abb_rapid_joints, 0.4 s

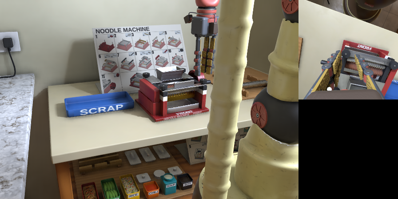R joints 7 -7 20 108 0 59 151, 466 -51 162, -2 0 -100, -37 93 1, 35. Torso joints 112. Camera -359 430 432, 87 -30 -38, -32 -95 0
MoveAbsJ [6.8,-6.6,19.8,108.4,0.0,59.0,151.4], vmax, fine, tool0;
g_MoveTo 35.0;
Set_torso [112.1];

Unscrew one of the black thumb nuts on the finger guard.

MoveAbsJ [7.7,-6.2,20.2,108.6,0.0,58.2,154.0], vmax, fine, tool0;
